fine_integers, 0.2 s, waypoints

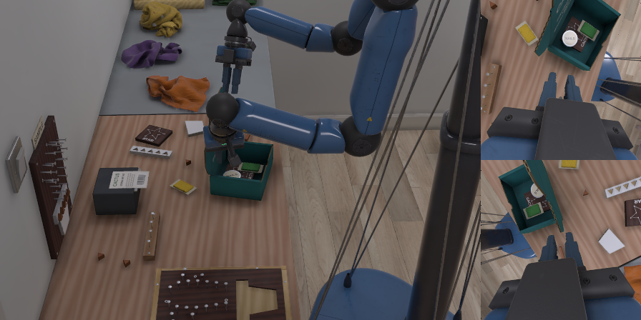R 546 -91 202, -2 46 -89, 100 -5 -5, 18. L 451 217 189, 15 -43 -89, -90 -43 5, 18. Base. Camera -52 1534 1173, 27 -77 -58, -95 -32 -1
54571,-9124,20205,-20022,-18841,-4328,1821,45112,21706,18856,23790,-14789,5259,1840,0,0,0

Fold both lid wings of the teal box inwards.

54811,-8777,20151,-18633,-19816,-4697,1821,48113,22753,19509,22361,-16430,5412,1840,-4,-15,-2
